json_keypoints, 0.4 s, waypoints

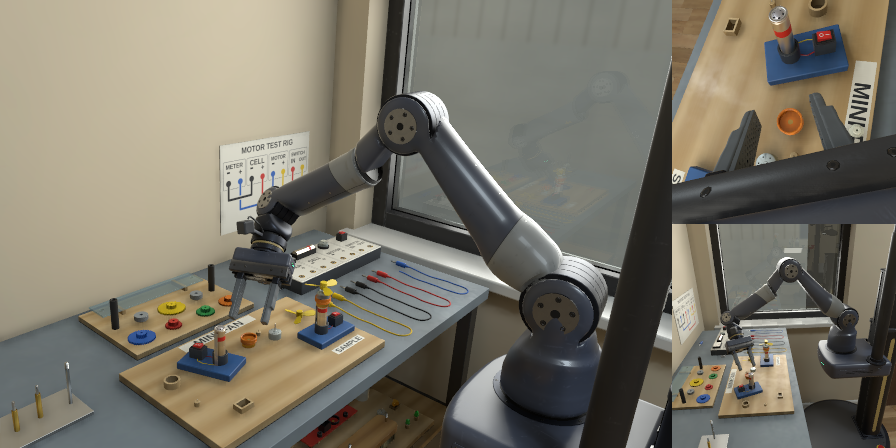R 534 212 73, -32 65 -69, 90 44 -1, 50. Base. Camera -148 860 586, 57 -75 -33, -78 -62 6
{"arm": {"points": [572.4, 134.3, 156.7, 502.9, 196.5, 73.6, 565.5, 227.0, 73.2]}, "base": [0.0, 0.0, 0.000]}

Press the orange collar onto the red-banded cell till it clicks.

{"arm": {"points": [573.2, 131.7, 151.6, 503.6, 192.7, 67.8, 565.9, 223.8, 67.6]}, "base": [-0.1, 0.2, 0.000]}
